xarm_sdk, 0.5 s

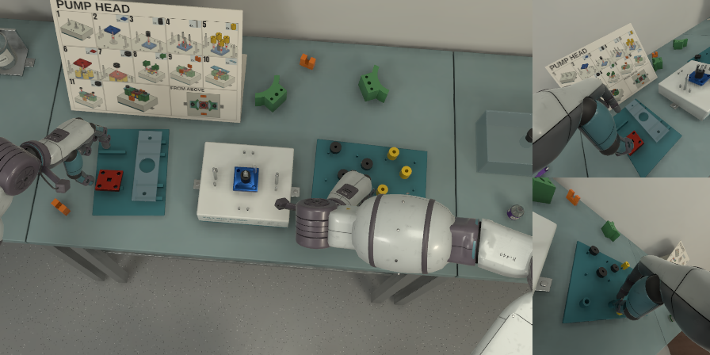R 665 -162 46, -3 -27 -96, 86 -50 12, 0, tips 21 47 153, 26 69 155, 9 54 88. L 683 413 160, -5 -20 -98, -97 24 0, 43, tips 21 -15 153, 21 -101 154, 8 -55 93. Base. Camera 250 21 1437, 32 2 -95, 8 -100 1
right.set_servo_cartesian([664.5, -161.9, 46.0, 173.1, 14.5, 57.8])
right.set_gripper_position(0)
right.move_thumb(21.3, 46.8, 152.7)
right.move_index(25.6, 68.9, 154.9)
right.move_middle(8.7, 53.6, 88.4)
left.set_servo_cartesian([683.3, 412.5, 159.8, -179.9, -11.9, -103.9])
left.set_gripper_position(306)
left.move_thumb(21.3, -14.6, 153.2)
left.move_index(21.3, -101.0, 154.4)
left.move_middle(8.4, -54.7, 93.0)
base.move(0.0, 0.0, 0.0)

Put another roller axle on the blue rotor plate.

right.set_servo_cartesian([664.6, -162.0, 63.6, 173.1, 14.5, 57.8])
right.move_thumb(23.1, 59.2, 148.5)
right.move_index(27.5, 54.5, 149.7)
right.move_middle(8.7, 53.7, 80.5)
left.set_servo_cartesian([683.4, 412.6, 159.8, -179.9, -11.9, -103.9])
left.set_gripper_position(308)
left.move_thumb(21.3, -14.2, 153.2)
left.move_index(21.3, -100.7, 154.4)
left.move_middle(8.5, -54.7, 93.1)
base.move(0.0, 0.1, 0.0)
